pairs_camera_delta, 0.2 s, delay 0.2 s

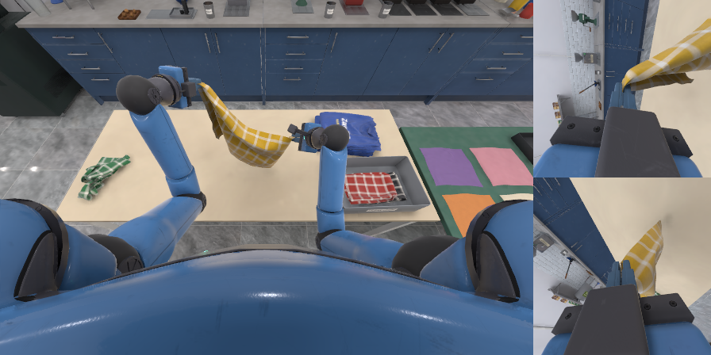R 115 -156 698, -33 -21 92, -12 98 18, 6. L -221 -292 552, 20 -55 81, -10 81 57, 3. Base. Head 0 62. Camera 863, 0 -47 -88

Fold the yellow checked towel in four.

R: position x=-11 y=-47 z=-1 rotation rx=+2.3 ry=+8.8 rz=-0.8 grip=-6 | L: position x=-44 y=+10 z=+62 rotation rx=-7.6 ry=-3.4 rz=-4.6 grip=+1 | base forward=+0 left=+0 turn_left=+0.0
